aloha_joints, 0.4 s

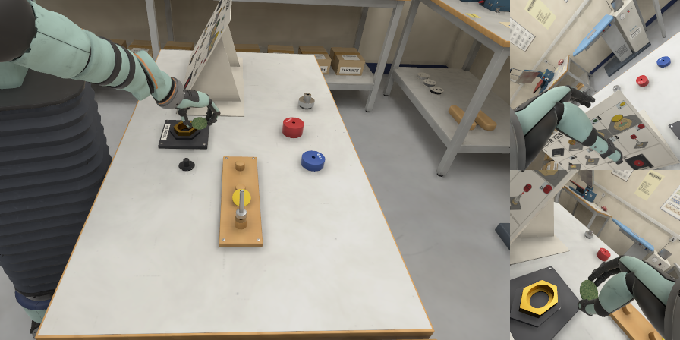R joints 67 88 -95 127 24 -37 114, 427 -268 76, 10 27 -96, 99 4 11, 34, tips 13 16 104, 21 62 106, 5 63 106. L joints 114 27 -75 92 110 -109 124, 460 -82 333, 0 0 -100, -100 0 0, 81, tips 13 10 103, 18 -89 104, 3 -90 105. Torso joints 304. Base. Camera 323 -978 525, 26 72 -64, 95 -29 5
[1.990, 0.475, -1.305, 1.607, 1.917, -1.897, 2.171, 1.00, 0.013, 0.010, 0.103, 0.018, -0.089, 0.104, 0.003, -0.090, 0.105, 1.164, 1.535, -1.662, 2.223, 0.415, -0.646, 1.994, 0.42, 0.013, 0.016, 0.104, 0.021, 0.062, 0.106, 0.005, 0.063, 0.106, 0.304, 0.000, 0.000, 0.000]

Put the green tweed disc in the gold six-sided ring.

[1.991, 0.474, -1.305, 1.607, 1.917, -1.897, 2.172, 1.00, 0.013, 0.010, 0.103, 0.018, -0.089, 0.104, 0.003, -0.090, 0.105, 1.293, 1.340, -1.745, 2.300, 0.680, -1.018, 1.868, 0.24, 0.013, 0.018, 0.104, 0.020, 0.060, 0.106, 0.005, 0.061, 0.105, 0.304, 0.000, 0.000, 0.000]
